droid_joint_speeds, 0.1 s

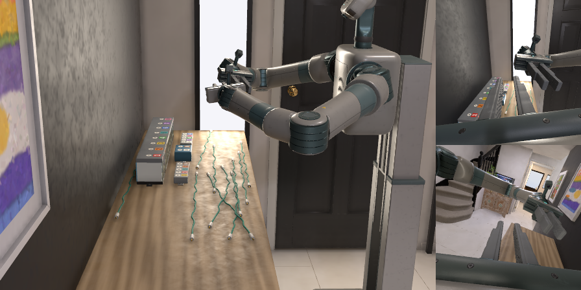R joints 65 48 -60 119 -41 44 -64, 474 -7 447, -20 97 -13, 96 22 15, 22. L joints 75 55 -75 117 -27 24 -61, 568 39 464, 13 -99 -4, -98 -13 12, 22. Torso joints 788. Base. Camera 607 1964 827, -2 -96 -29, -100 2 1

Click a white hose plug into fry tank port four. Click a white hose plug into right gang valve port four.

[-0.07, -0.01, -0.03, -0.06, 0.11, -0.52, 0.38, 0.83, -0.04, -0.10, -0.06, -0.14, 0.16, -0.42, 0.35, 0.83, 0.001, 0.000, 0.000, 0.00]
